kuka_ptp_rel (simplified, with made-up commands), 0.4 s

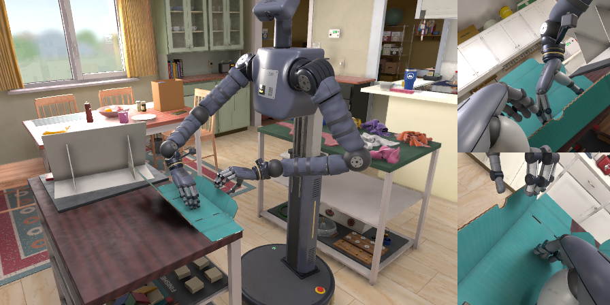R joints 46 17 -67 67 85 -60 -68, 497 9 835, 1 3 -100, -18 98 3, 96, tips 15 -12 122, 21 104 125, 4 105 125, -13 105 122, -28 103 103. L joints -20 29 -44 114 -86 -35 97, 376 76 888, 68 -18 -71, -68 18 -71, 50, tips 15 -14 124, 21 -79 126, 4 -79 125, -12 -80 122, -28 -82 109. Torso joints 811. Base. Camera 901 1135 1468, -44 -83 -34, -88 47 -2

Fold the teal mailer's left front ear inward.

R: GRIP(86.4)
L: PTP_REL {A1 -4.34, A2 10.89, A3 3.28, A4 6.53, A5 9.87, A6 3.96, A7 -3.60}
